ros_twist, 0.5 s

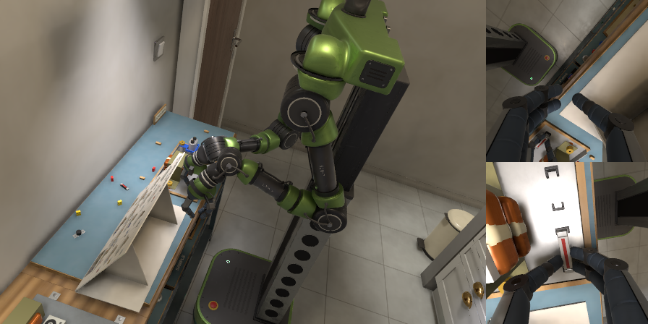R 369 55 47, -3 -5 -100, -100 7 3, 9, tips 0 -13 146, 12 12 146, -12 14 146. L 290 263 141, 0 -1 -100, 82 57 0, 14, tips 0 16 145, 12 -15 146, -12 -15 147. Base. Camera 132 1035 1021, 6 -78 -62, -95 -24 21

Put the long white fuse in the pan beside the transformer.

right_twist: {linear: {x: 0.000, y: 0.000, z: 0.000}, angular: {x: 0.00, y: 0.00, z: 0.00}}
right_gripper: {position: 0.017}
right_thumb: {thumb_x: 0.000, thumb_y: -0.013, thumb_z: 0.003}
right_index: {index_x: 0.000, index_y: 0.015, index_z: 0.003}
right_middle: {middle_x: 0.000, middle_y: 0.015, middle_z: 0.002}
left_twist: {linear: {x: 0.000, y: 0.000, z: 0.000}, angular: {x: 0.00, y: 0.00, z: 0.00}}
left_gripper: {position: 0.014}
left_thumb: {thumb_x: 0.000, thumb_y: 0.000, thumb_z: 0.000}
left_index: {index_x: 0.000, index_y: 0.000, index_z: 0.000}
left_middle: {middle_x: 0.000, middle_y: 0.000, middle_z: 0.000}
cmd_vel: {linear: {x: 0.000, y: 0.000}, angular: {z: 0.000}}
